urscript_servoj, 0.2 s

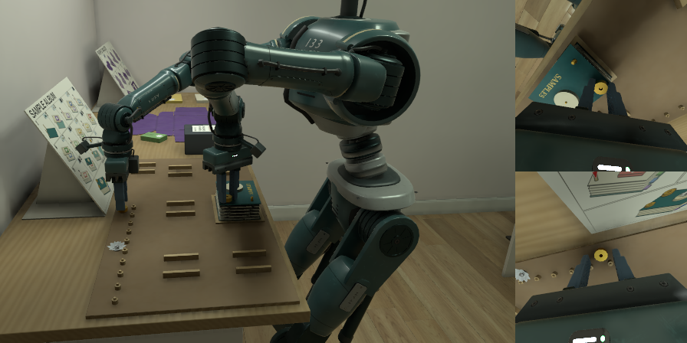R joints 81 4 -102 55 -90 74 -127, 552 -18 37, 0 0 -100, -3 -100 0, 40. L joints 100 18 -120 123 84 -62 -134, 301 47 71, 0 -1 -100, 85 53 -1, 22. Torso joints 402. Base. Camera 414 1057 527, -17 -92 -36, -99 17 3
servoj([1.4186, 0.0756, -1.7842, 0.9588, -1.5678, 1.2969, -2.2157]) # right
rq_move(161) # right
servoj([1.7539, 0.3189, -2.0981, 2.1527, 1.4596, -1.0775, -2.3451]) # left
rq_move(203) # left
set_torso([0.402])
set_base([0.000, 0.000, 0.0000])

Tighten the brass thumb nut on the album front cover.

servoj([1.7533, 0.3174, -2.0972, 2.1500, 1.4610, -1.0772, -2.3459]) # left
rq_move(168) # left
set_base([0.000, 0.000, -0.0001])
